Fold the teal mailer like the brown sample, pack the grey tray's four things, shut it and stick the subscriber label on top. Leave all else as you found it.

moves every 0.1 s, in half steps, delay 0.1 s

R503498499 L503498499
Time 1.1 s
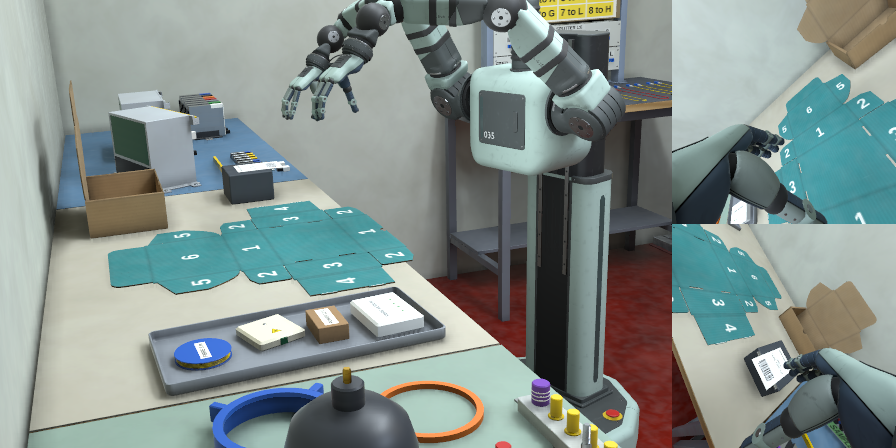C517 R477581778499600500419500442081t513490603i518589604m503590605r489590602e542509760 L498565676500600501581499558081t513510603i518411604m503411605r489410602e586519684

R503494499 L503496499
R503486499e497488501 L504488500e497490501
R503472499e496474500 L504474500e498474499
R504460500e496462500 L504460500e498462499
R504452500e500458500 L504450500e496460502
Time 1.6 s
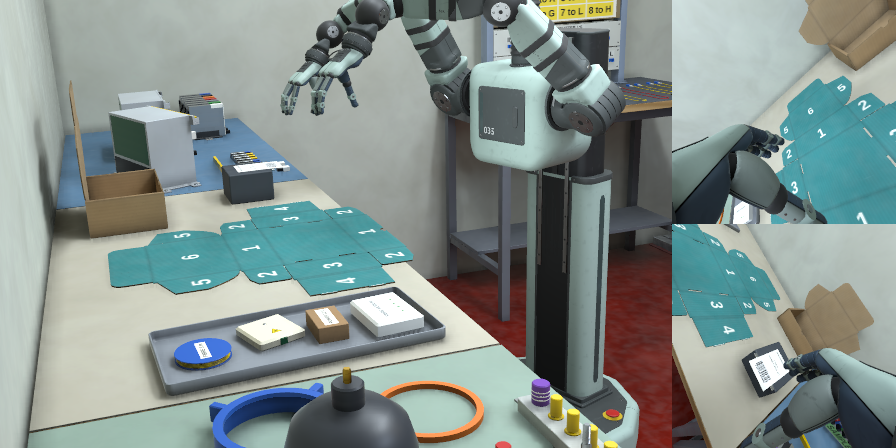C517 R477576778499600500419500442081t513490603i518589604m503590605r489590602e542504760 L498560677500600501581499558081t513510603i518411604m503411605r489410602e586514684

R503446499e502456501 L503444499e497460505
R503446499e502456501 L503448499e497460505
R503452499e500458500 L503454499e498460503
R503454499e498458499 L504456498e497460501
R503456499e497458501 L504456498e497460501
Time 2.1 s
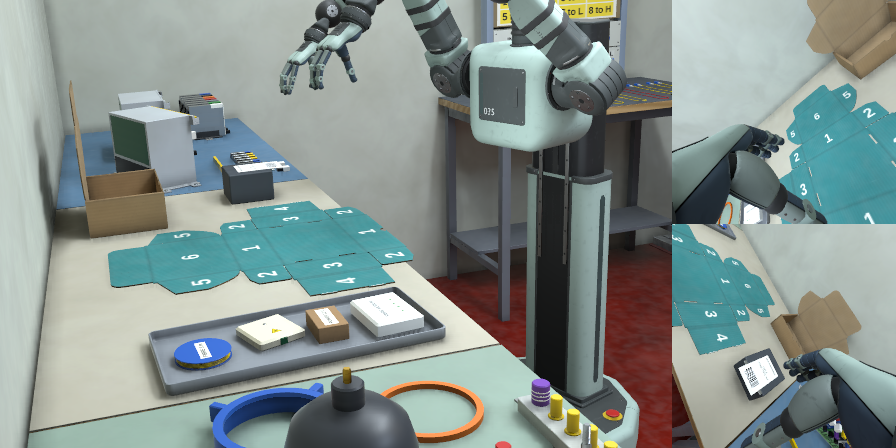C517 R476563778499600500419500442081t513490603i518589604m503590605r489590602e543492760 L498547677500600501581499558081t513510603i518411604m503411605r489410602e586502685

R504458500e496460500 L504458500e497460498
R504458500e496460500 L504460500e498460499
R503454499e497458501 L504456500e497460501
R503456499e497458501 L503456499e497460501
R503456499e497458501 L503456499e497460501
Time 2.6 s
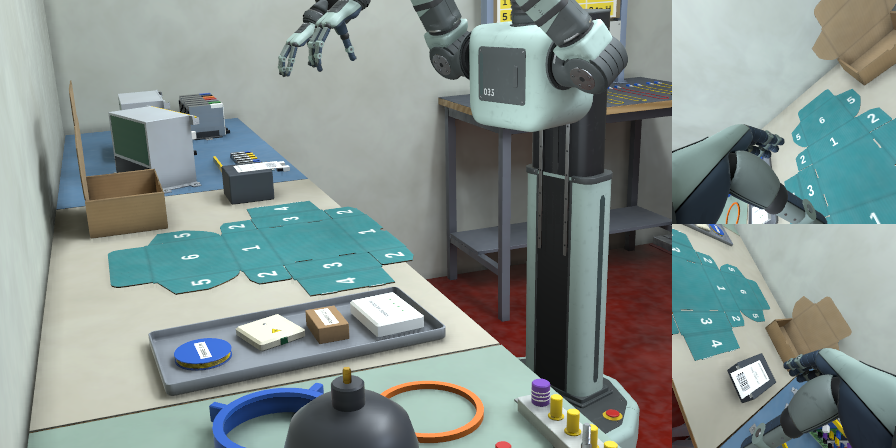C517 R476551778499600500419500442081t513490603i518589604m503590605r489590602e543481760 L498535677500600501581499558081t513510603i518411604m503411605r489410602e586491685

R504456500e497458501 L505456499e497460501
R503456499e496460500 L505458499e497460501
R503460499e496460500 L503460499e497460498
R503466499e492460498 L503466499e496460495
R504478500e492472498 L503478499e496472495
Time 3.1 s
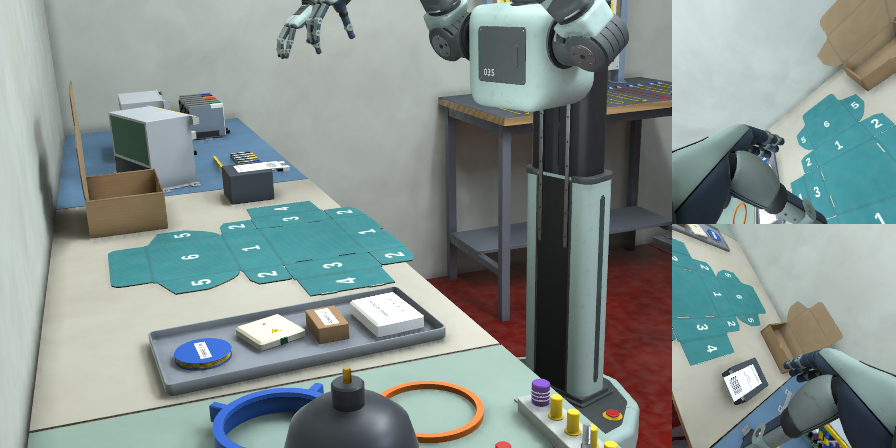C517 R476542778499600500419500442081t513490603i518589604m503590605r489590602e542472760 L497526676500600501581500558081t513510603i518411604m503411605r489410602e586482685

L504490500
L504498500
R503496499
hold
hold
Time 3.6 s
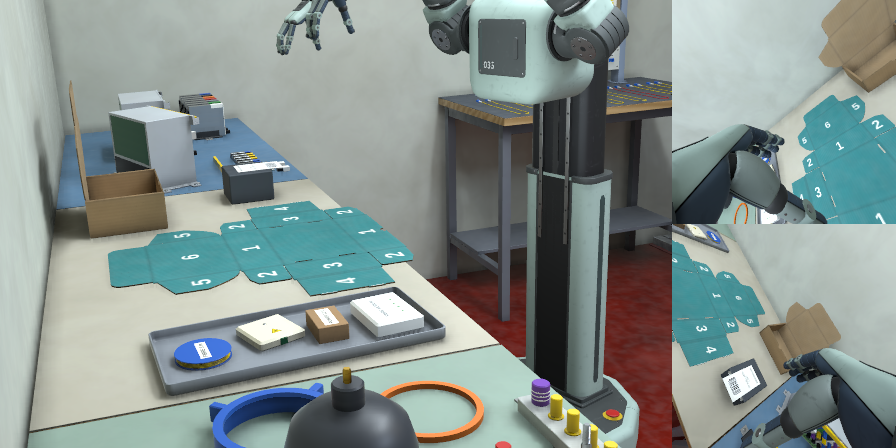C517 R476540779499600500419500442081t513490603i518589604m503590605r489590602e542468760 L497524677500600501581499558081t513510603i518411604m503411605r489410602e586478684

B501501499
B506505493
B516514482
B528523469
B538530458
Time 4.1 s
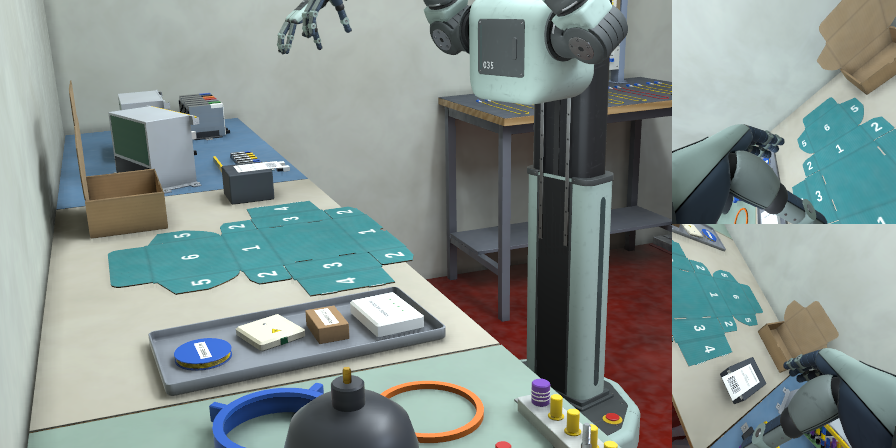C517 R477540779499600500416499446081t513490603i518589604m503590605r489590602e541468756 L493523676500600500584500554081t513510603i518411604m503411605r489410602e581478678

B545535451
B549539447
B550539446
B548537448
B542533454
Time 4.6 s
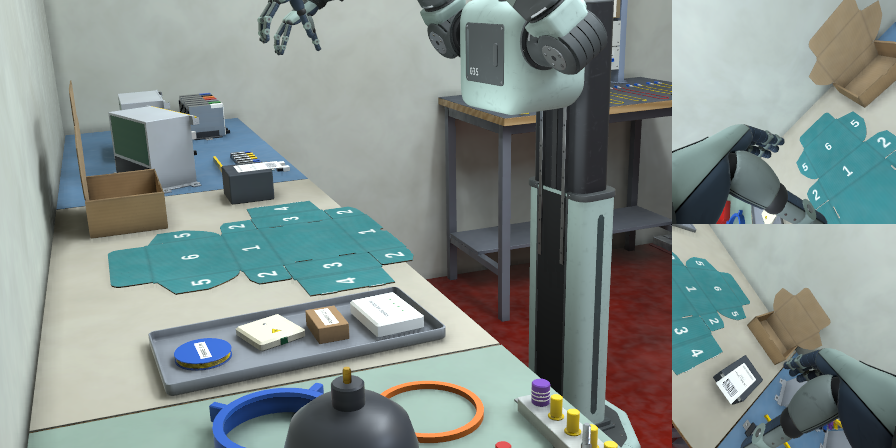C517 R475540773500600501408500461081t513490603i518589604m503590605r489590602e536468743 L473524669501600501592499539081t513510603i518411604m503411605r489410602e564478660

B534528462
B524520472
B513511485
hold
hold
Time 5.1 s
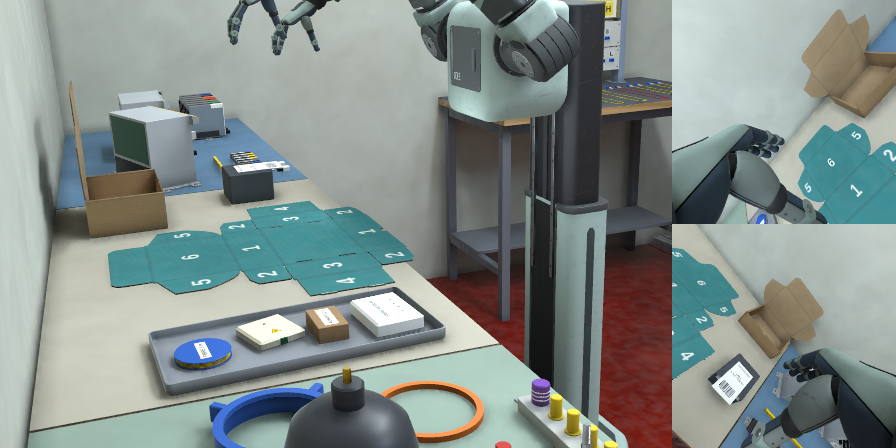C517 R474540771500600501404500471081t513490603i518589604m503590605r489590602e531468734 L461524668501600501596499530081t513510603i518411604m503411605r489410602e549478648

hold
hold
hold
hold
hold
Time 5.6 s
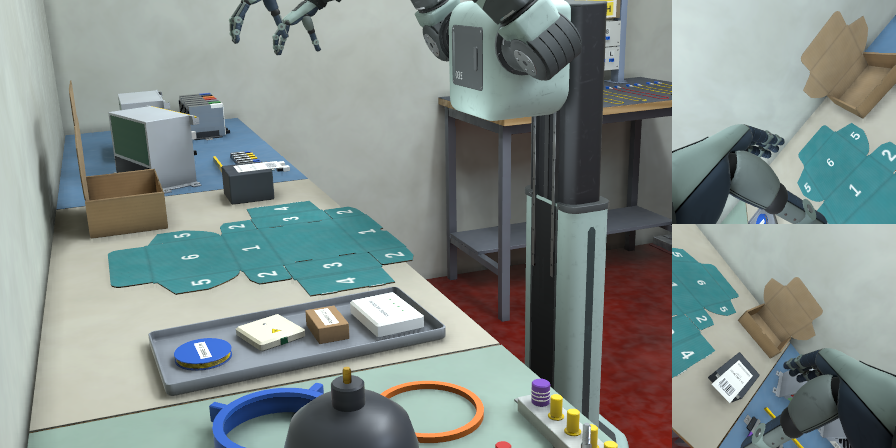C517 R474540772500600500404500470081t513490603i518589604m503590605r489590602e530468734 L462524669501600501595499530081t513510603i518411604m503411605r489410602e548478648

hold
hold
hold
hold
Li499500500m500506500r500501500
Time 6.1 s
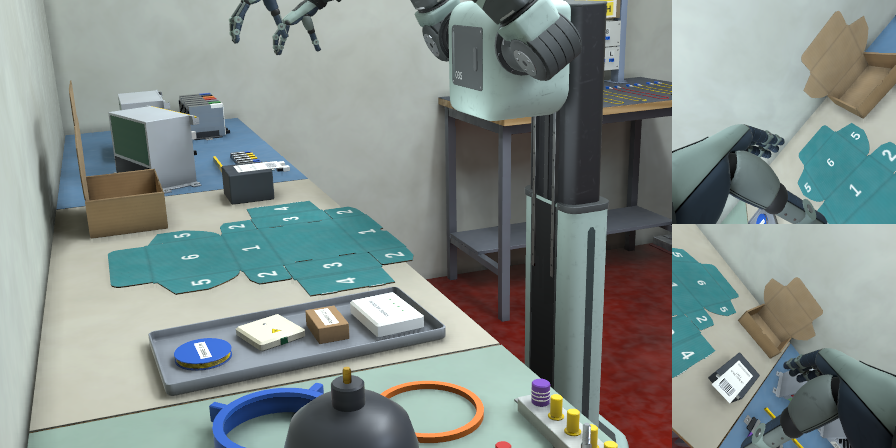C517 R475540772499600500404500471081t513490603i518589604m503590605r489590602e530468734 L462524669500600500595500530081t513510603i518411604m503411605r489410602e548478648

Li498500500m500528495r500517501
Li496500500m501547477r501544490
Li496500500m502545463r502554465
Lm502526466r502539456
Lm501509480
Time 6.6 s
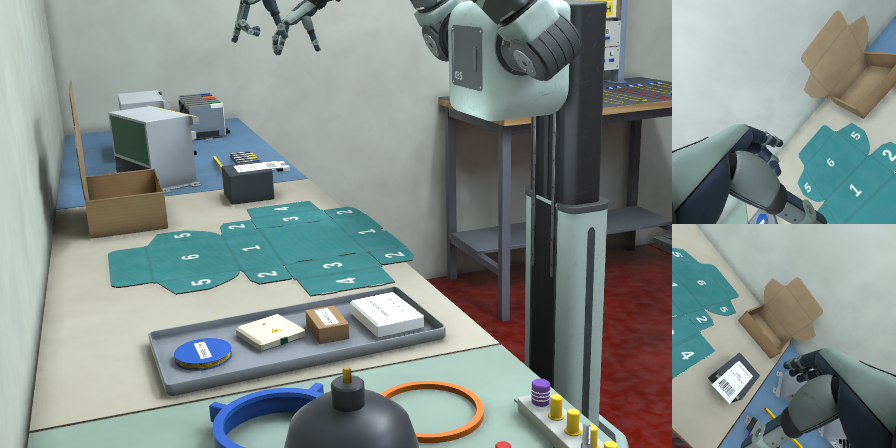C517 R474540772500600500404500470081t513490603i518589604m503590605r489590602e530468734 L462524669500600500595499530061t513510603i513412604m505462573r491465574e548478648

Lm500502492
Lm500501495r500501494
Lm500500496r500499496
Ri499500500m500494500r500499500 Lr500499497
Ri497500500m500472495r500483501
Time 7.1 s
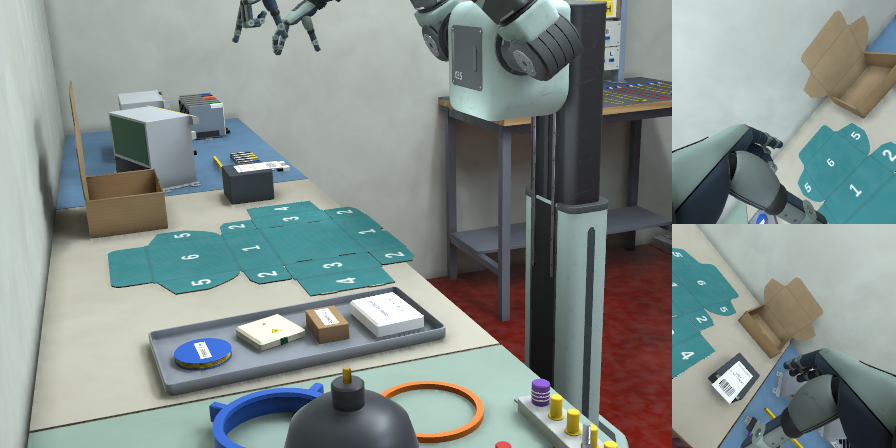C517 R474540772500600500404500470081t513490603i518589604m503590605r489590602e530468734 L462524669500600500595499530060t513511603i513412604m505464563r492467556e548478648

Ri496500500m501453477r501456489
Ri496500500m502455463r502446464
Rm502474466r502462455
Rm501491480r501485464
Rm500498492
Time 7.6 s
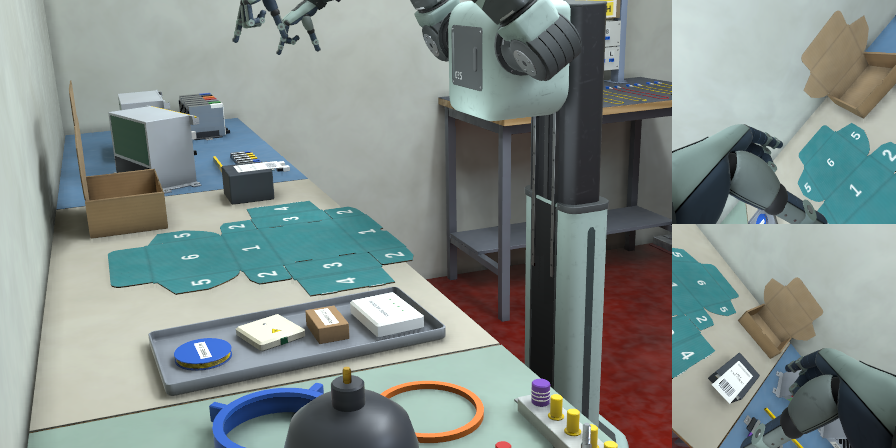C517 R474540772500600500404500470061t513490603i513588604m505538570r491534566e530468734 L462524669500600500595499530060t513511603i513412604m505464562r492466556e548478648

Rm500499495r500500494
R501502494500498500500t500501501i500498501m500500496 L504504493500502500500t500498501i500502501
R488526470498490503500t500505501i500495501 L504534470501510503500t500495501i500505501
R472552440495480504500t500508501i500491498 L503564446502520508500t500492501i500509498
R465564424494474506500t500510497i500490493 L504580433504526509500t500490497i500510493
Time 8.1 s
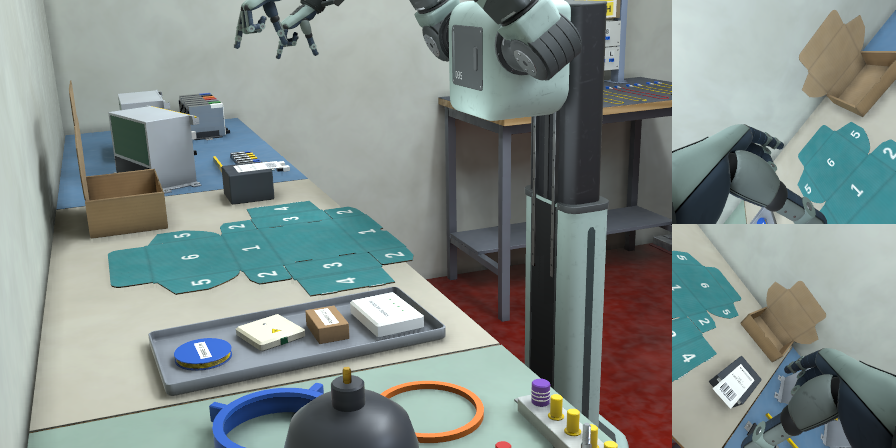C517 R471546767498600498407498464054t513493604i513582605m505537562r491534555e527470733 L462531664498600501597502523054t513507604i513418605m505464562r492466556e548477637

R464566422494474506500t500510494i500490489e462524506 L505584431502528508500t500490494i500510489
R466566427494474506500e467522513 L506584434502528508500
R466564432494474506500i500497494 L509582441502526508500i499503494
R466564432494474506500i500498496 L510582439502526508500i500502496
R465566429494474506500t499495492 L508584435502526508500t499505492i500502497
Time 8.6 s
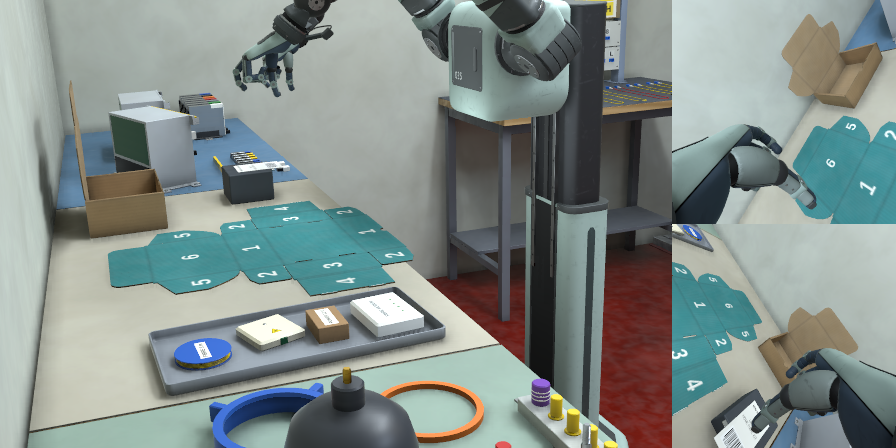C517 R462562749495600493417492445033t513508607i513571594m505537562r491534555e520475735 L463551649492600504600508501033t513492607i513429594m505464562r492466556e548482615

R466568427492474507500t499499488 L505586431502528508500t499501488
R467566425492474507500t499502492 L507584432502528508500t499498492
R466566427494474506500t500504494 L508582435502526508500t500496494
R467566430494474506500t500503501i500496499 L509582436502526508500t500498501i500503500r500500499
R467566430493474508500t500501499i499500500 L509582436502526508500t500499499i499500500r500501500e508574438
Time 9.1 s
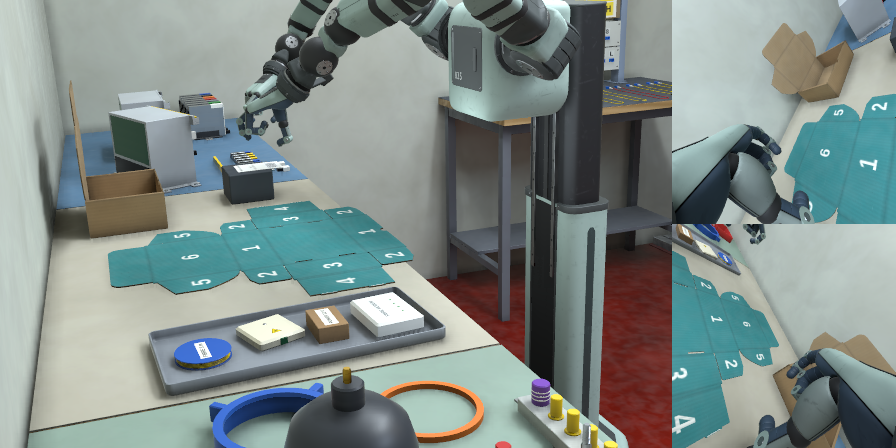C517 R451582728493599485435484426032t513508593i513569592m505537562r491534555e504491735 L464576630485599509595516475032t513492593i513431592m505464562r492466556e550498591

R467566430493474508500t500501499 L508582435502526508500t500499498i500499500r500501500
R467568430494474506500t500500497i500502500 L508584435502526508500r500500501
R467566433494474506500 L508582438501528510500i500499500
R472558440492472507500 L510572446501530510500r500499500
R477554448492472507500 L508564454501530510500
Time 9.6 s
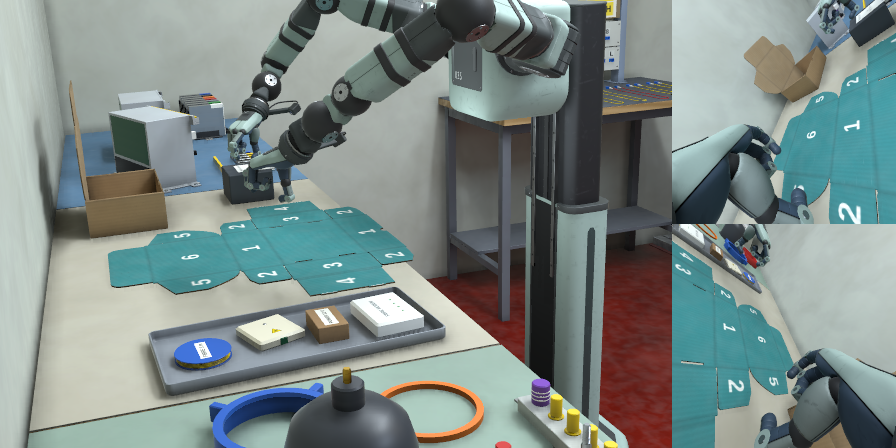C517 R442599709492597477456476413032t513509591i513570591m505537562r491534555e494511734 L466597614481597515585524452031t513491591i513430592m505464562r492466556e552517580

R476562454494476506500 L502570460502526508500
R472576456494480506500 L497584466503520506500
R477574468495482504500 L491580479501516505500
R483566481495484504500 L488568493501514505500
R488558489495486504500 L486558501501512505500
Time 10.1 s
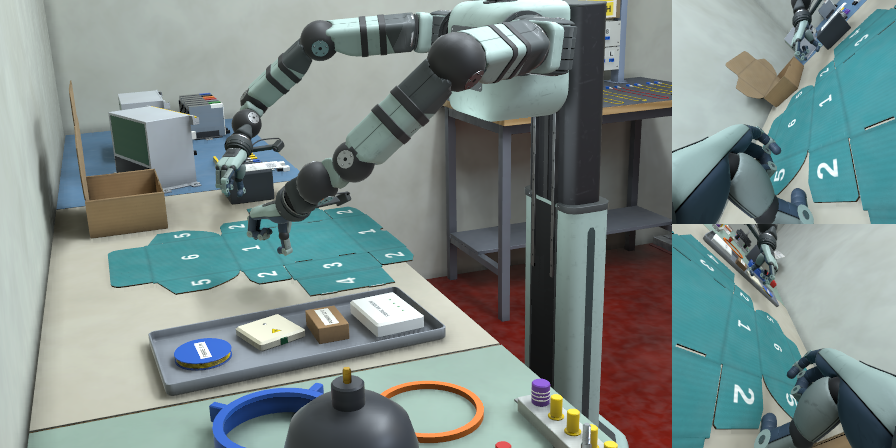C517 R435617699493596471475471408032t513509591i513570591m505537562r491534555e491539739 L464617606478595520573530438031t513491591i513430592m505464562r492466556e547535582

R495540497498492503500e515600534 L492542502501510503500
R499514502e510548519 L498518503
Re503516506
R505496499499500502500e501510503
hold
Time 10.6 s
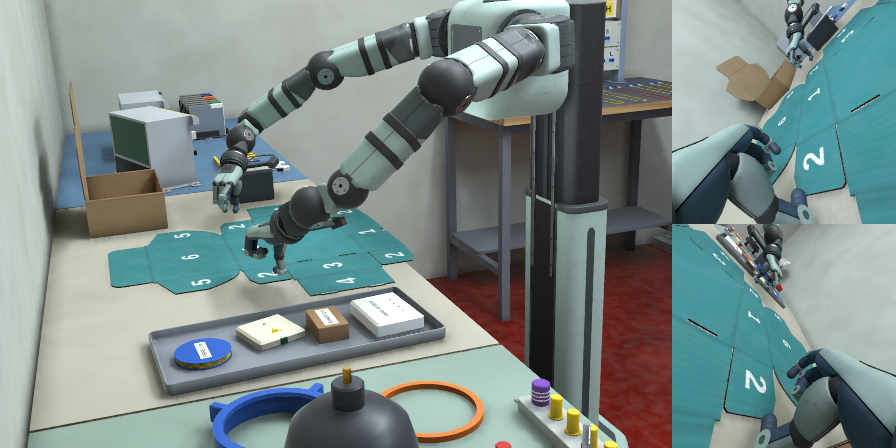C517 R434623699493595470478469407032t513509591i513570591m505537562r491534555e493551744 L463623607478595521569531435031t513491591i513430592m505464562r492466556e545543585

hold
hold
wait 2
L504496500
L506496501
L504496500
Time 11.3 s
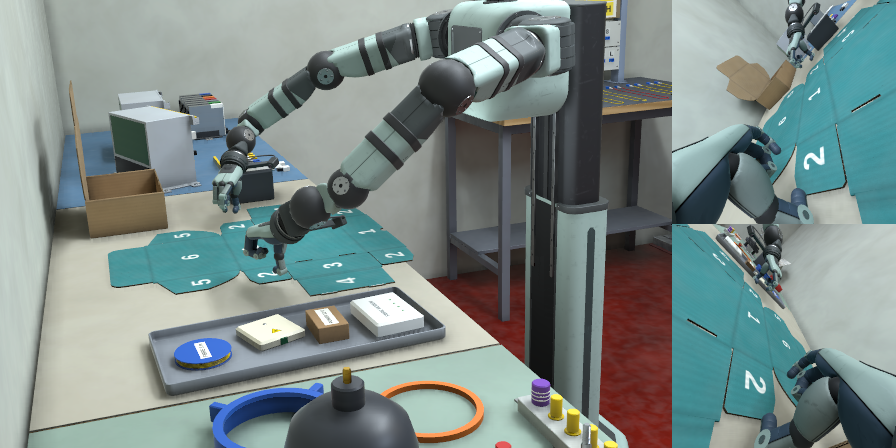C517 R434623698493595470478469407032t513509591i513570591m505537562r491534555e493551744 L463623606478595521570531435031t513491591i513430592m505464562r492466556e545542584

hold
hold
hold
R506510501 L503508502
R508520502 L503518502
R508528502500498500500 L502524504
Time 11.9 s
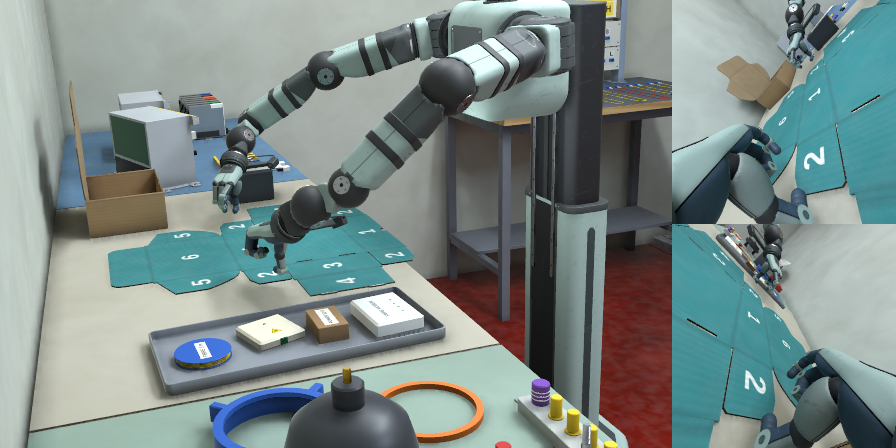C517 R434624699493595470478469407032t513509591i513570591m505537562r491534555e494555744 L463624606478595521570531435031t513491591i513430592m505464562r492466556e545544585

R508522502 L501522503499498502500
R508514507 L501522503
L501518503501500503500
Rt499498500 L502514501
hold
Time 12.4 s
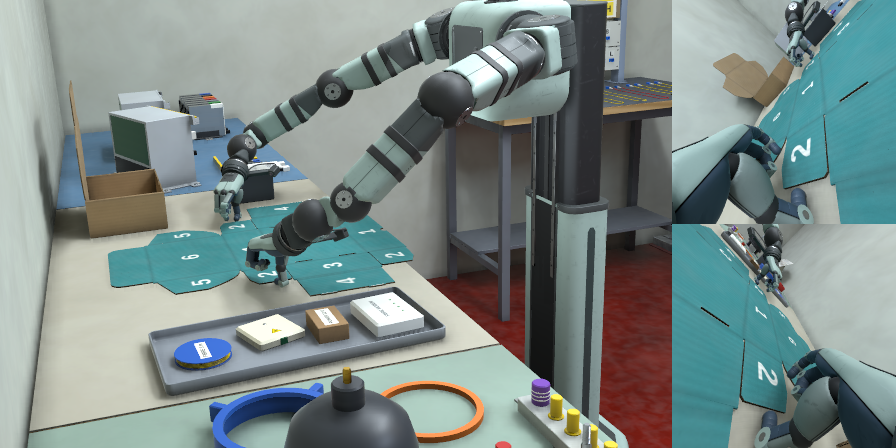C517 R434628699493595470479469407030t513511591i513570591m505537562r491534555e497562746 L463628606476595521569532435031t513490591i513430592m505464562r492466556e544548587

R504504500
Rt500497500 Lt499501501
Rt500496500 Lt499502501
Lt498502501
Rt500495500 L502510504
R506504494 L502506508
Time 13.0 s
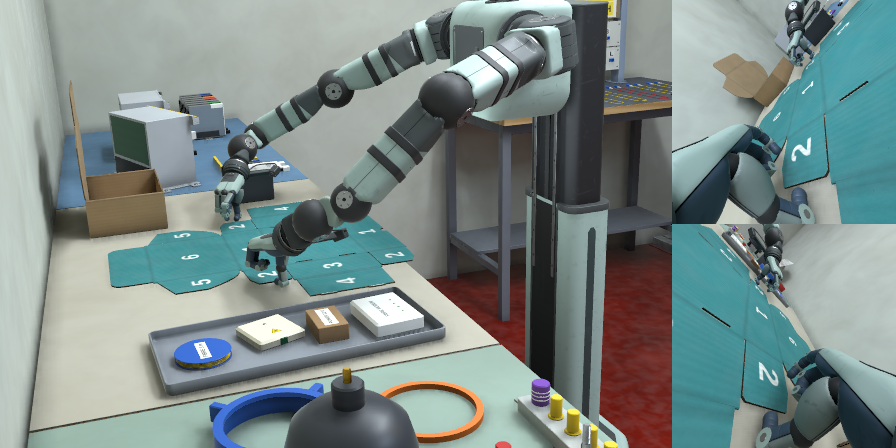C517 R435628699493595470479469407030t513511591i513570591m505537562r491534555e497563746 L463628606477595521570531435031t514491591i513430592m505464562r492466556e544548587

R509502489e490476490 L499504513t498501500
R512502484t500495500e487468486 L497502517
R512504484 L495502520
R512504486t502499500 L498502515
Rt502501500
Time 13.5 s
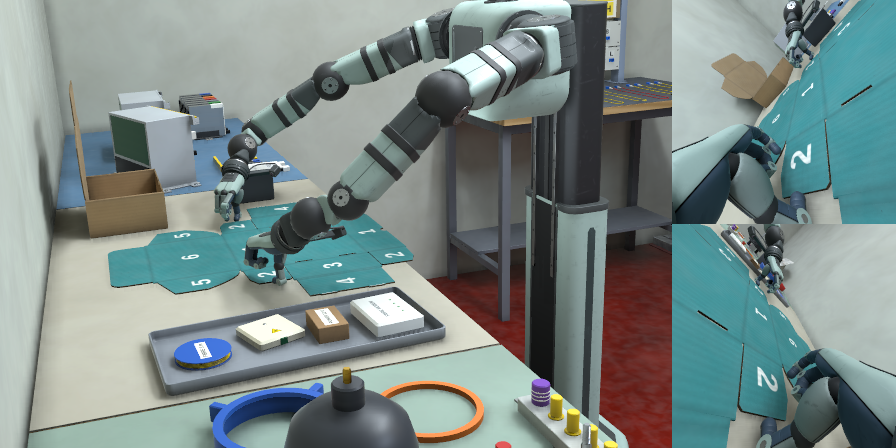C517 R435627697493595470479469407035t511505591i513570591m505537562r491534555e495557744 L462628609477595521570531435033t511492591i513430592m505464562r492466556e543547588

Lt502499500
R508504493498500499500t504503500
Lt503499500
R509504492t504504499
Rt504504499 Lt504499500
hold
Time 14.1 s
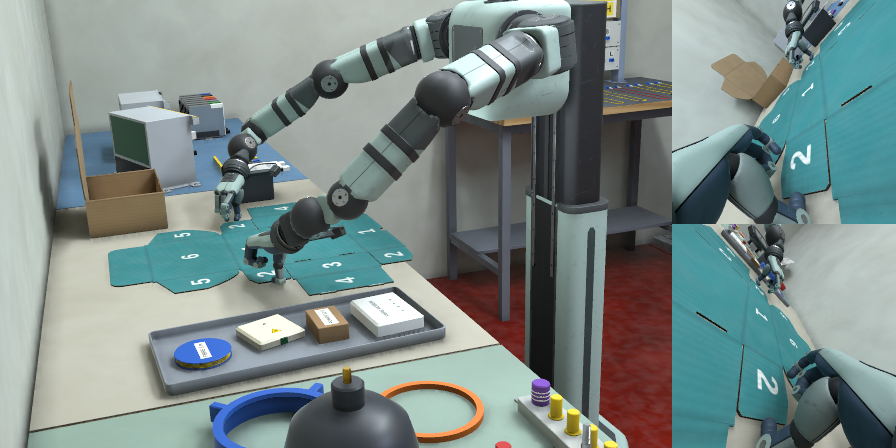C517 R435628697493595471479470407034t511507591i513570591m505537562r491534555e495556744 L462628610477595521570531435033t511492591i513430592m505464562r492466556e543548588

R511502485t505504499 L503502502t504498500
R516500472 L510500487t505498500
R519496460 L513496473
R517490466 L509490480
R512482479t505503499 L505484496
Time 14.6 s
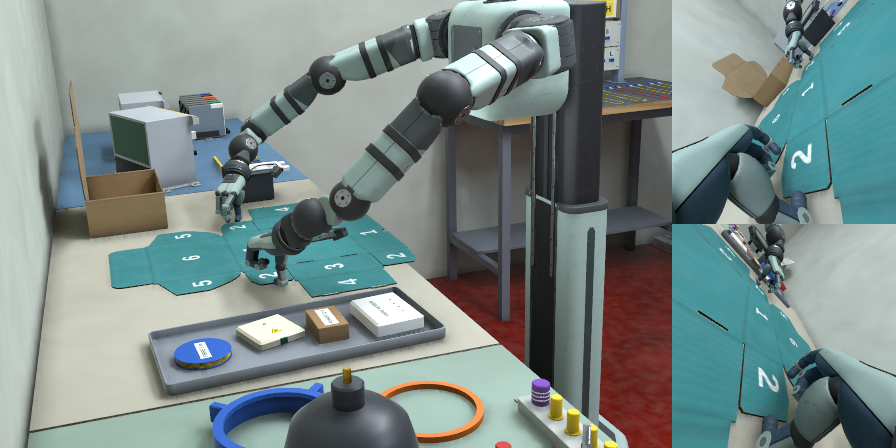C517 R436628694493595471479470407032t512508591i513570591m505537562r491534555e493553741 L463628606477595520570531435033t512492592i513430592m505464562r492466556e544548586

R510466487 L502468513t503497499
R511456485 L500456521
R512452479 L497452526
R513456473 L496456530t504496498e500468496
R515460467t503502499 L493460535
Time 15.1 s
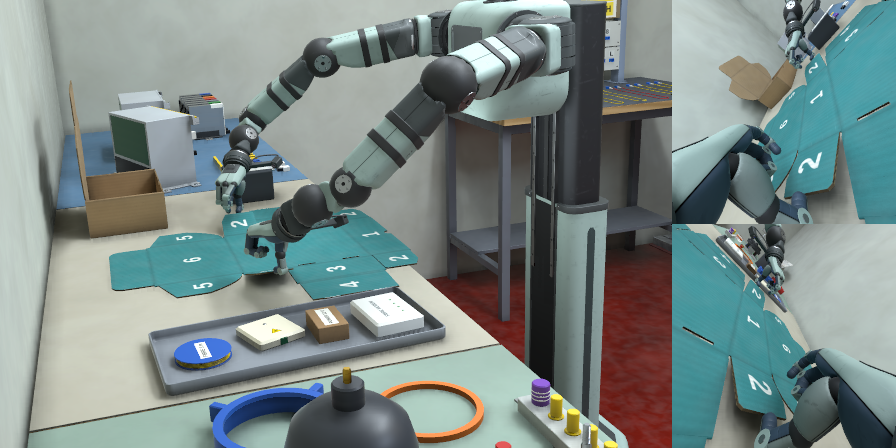C517 R437619691493595470479470407031t513510591i513570591m505537562r491534555e491539736 L463619606477595520570531435033t512492592i513430592m505464562r492466556e545538583

R515468467 L492470537t504496499
R509492484t503501500 L497494521t504497499
R501518505 L504518500
R497532517t503499500 L506534490t503500500
R497534517t503499500 L507538488t502501500
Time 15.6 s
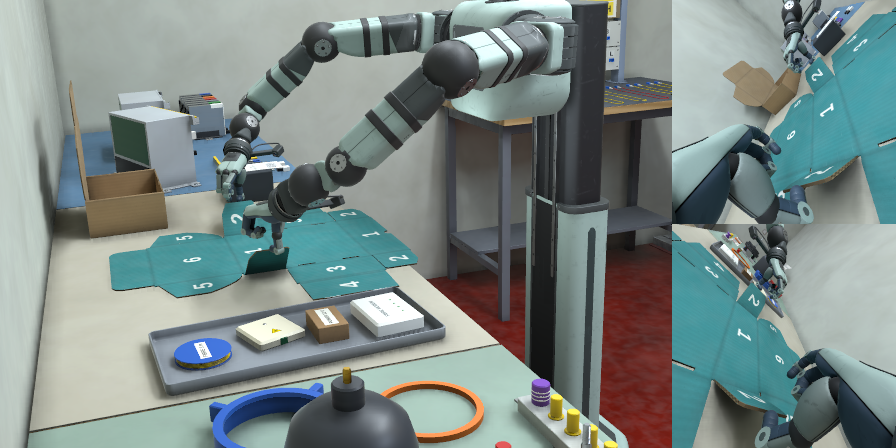C517 R438614688493595470480470407030t513511591i513570591m505537562r491534555e491535734 L462614609476595521570531435029t514488590i513430592m505464562r492466556e545536583

R498534520t503499500 L508538486t502501500
R498534524 L509536484t502501500
R498538520 L509540489
R502542513t500499500 L508542498t501501500
R510528487t498499500 L502530517t499501500
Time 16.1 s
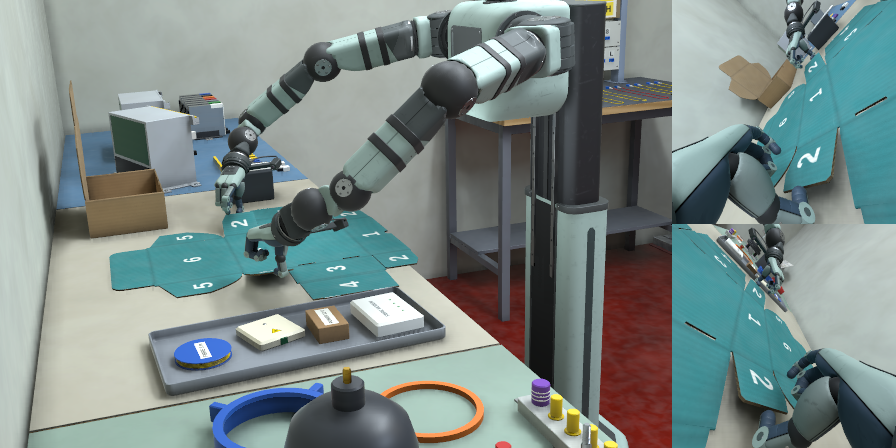C517 R436624693494595470479469407031t516510591i513570591m505537562r491534555e492547740 L463624604477595521569531435030t515490591i513430592m505464562r492466556e546544584

R516504465t497499500 L493504535t498501500
R517468459 L490468538t497501500
R516442468 L493442533
R518432462 L491434539
R522442450 L489444551
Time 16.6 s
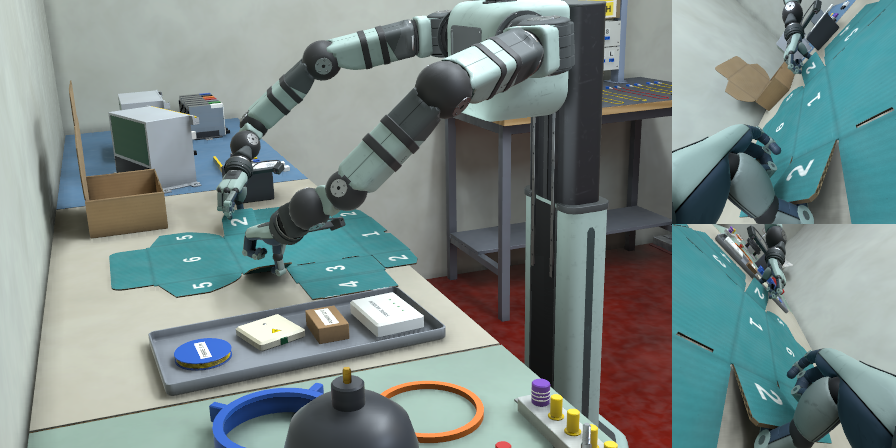C517 R439620686493595470479469407032t513508591i513570591m505537562r491534555e491537732 L461620611477595521570532435032t513491591i513430592m505464562r492466556e543539585

R523460440 L483460564
R523476432t500501500 L481476572e477488524
R522500430 L481500572e474506529
R523522432 L483520569e473522535
R520544445 L487544559e472544540
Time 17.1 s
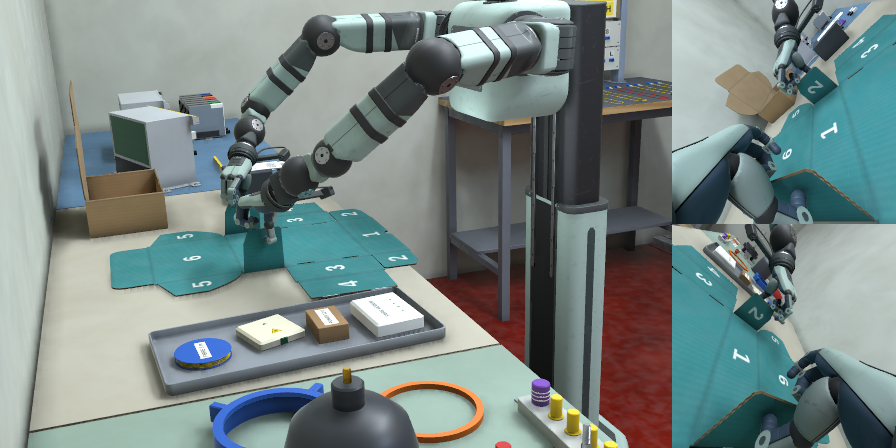C517 R443613671493595470479469407032t512509591i513570591m505537562r491534555e493530722 L457614626477595521570532435032t512492591i513430592m505464562r492466556e539534590

R517554459 L490556545
R510550478 L495550525
R506534490 L498532511
R503516499 L502516504t501499500
R503504502
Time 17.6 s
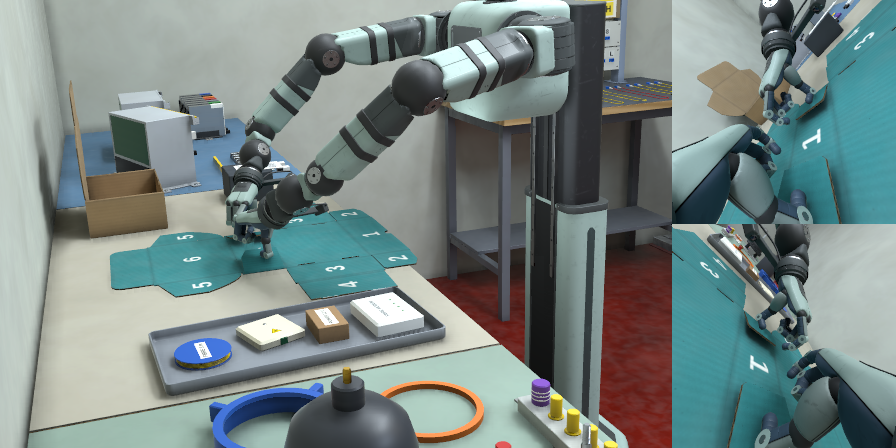C517 R446625661493595470479469407031t513509591i513570591m505537562r491534555e494540718 L454626636477595521570531435032t512491591i513430592m505464562r492466556e535545597

Lt501500501
R502494504t501499500 L501494498
R499458513 L504458489
R494422527 L509422473
R486414552 L518414448
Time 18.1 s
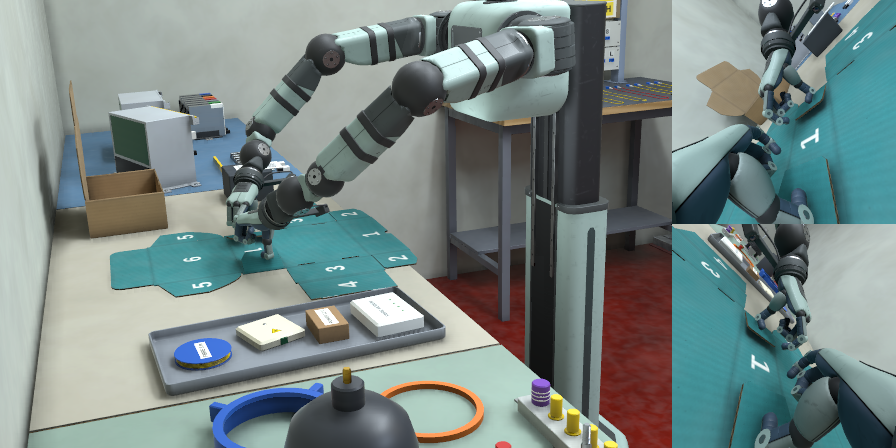C517 R446623662493595470479469407031t513509591i513570591m505537562r491534555e494537718 L454623635477595521570531435031t513491592i513430592m505464562r492466556e535542596

R483432578 L529434426t500500499
R479462596t499500500 L534462409
R484488604 L542486404
R503502606 L562500413498500499500
R529502602 L581502432e561490447
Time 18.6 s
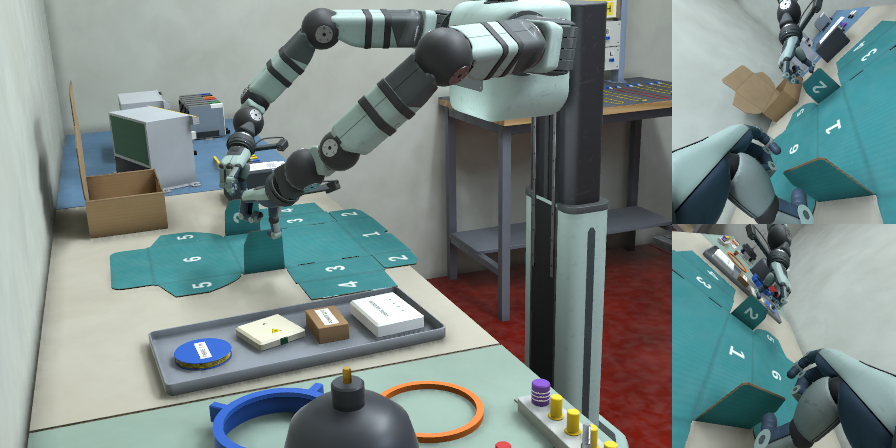C517 R441609682493595470479469407032t513509591i513570591m505537562r491534555e492526729 L461609616477595521570532435031t513491591i513430592m505464562r492466556e545530584

R562502584 L597504464
R587504565 L608506493
R600508546e506464513 L609508515
R604510535e507466525 L607510527
R607510530e505476531 L605512533
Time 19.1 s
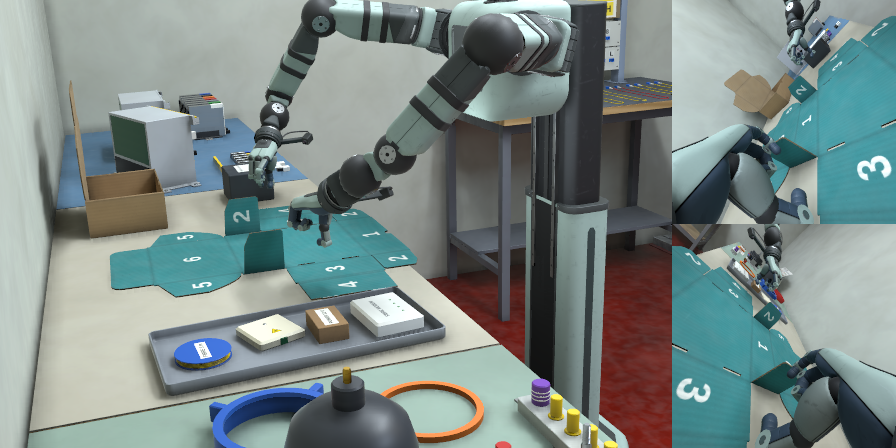C517 R460611703493595470479469407032t512509591i513570591m505537562r491534555e493517738 L489611609476595521570532436031t513491591i513430592m505464562r492466556e566524570

R607510530e506482538 L605512533
R606510532e504492544 L605510533
R603516530e503502550 L604514532
R585538524e498534552 L583538528
R562558517 L558560520
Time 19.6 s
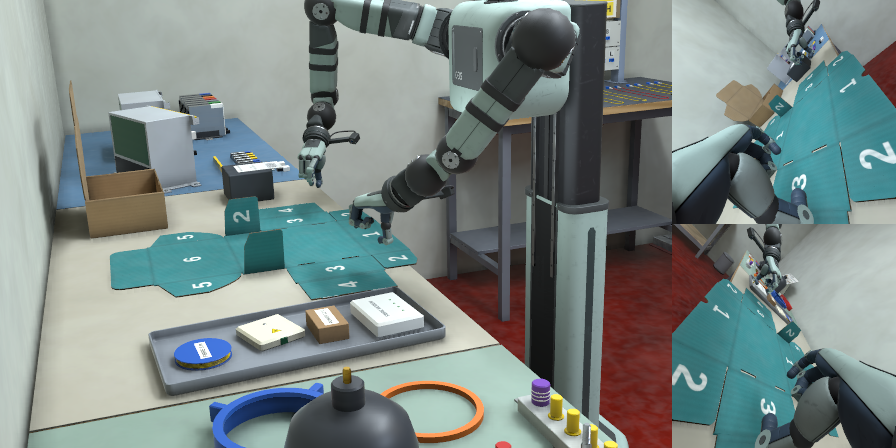C517 R487614711493595470479469407032t512509591i513570591m505537562r491534555e494517750 L515615618476595521570532436031t513491591i513430592m505464562r492466556e581526565

R531548511 L529548510
hold
L502500501
hold
hold
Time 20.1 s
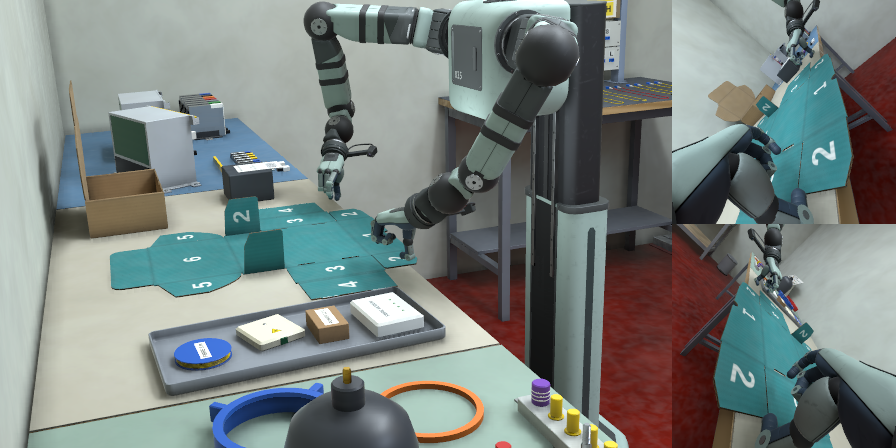C517 R492622712493595470479469407032t512509591i513570591m505537562r491534555e493523752 L520623619477595521570531435031t513491591i513430592m505464562r492466556e580530565

hold
L499500502
R501498503 L497500501
hold
hold
